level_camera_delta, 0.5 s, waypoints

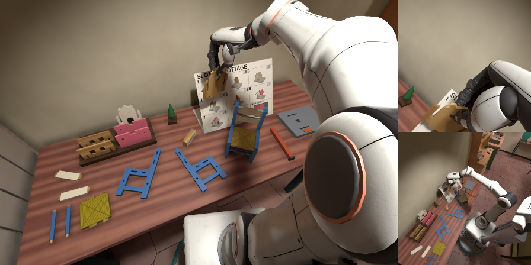R 70 371 608, -12 97 21, -54 -24 80, 1, tips 21 54 176, 33 76 178, 8 76 178, -14 60 79, -31 60 72. Base. Camera 726, 0 78 63, 100 0 0

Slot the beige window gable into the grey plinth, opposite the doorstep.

R688539525519510501499t501514496i498492497m500493497r500500500l501500500
